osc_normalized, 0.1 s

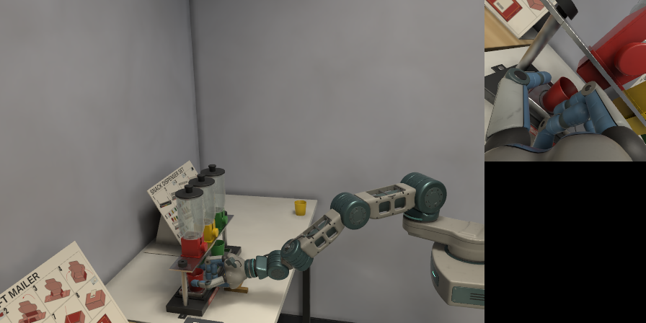R 896 195 76, 98 10 -19, 10 -99 0, 75, tips 0 -47 157, -11 0 122, 0 47 158, 24 0 96. Base. Camera 365 1473 851, 27 -92 -28, -96 -27 -4

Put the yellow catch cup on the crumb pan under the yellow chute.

[-0.022, -0.002, 0.003, 0.000, 0.000, 0.000, 0.06, 0.000, 0.000, 0.000, 0.000, 0.000, 0.000, 0.000, 0.000, 0.000, 0.000, 0.000, 0.000, 0.000, 0.000, 0.000]
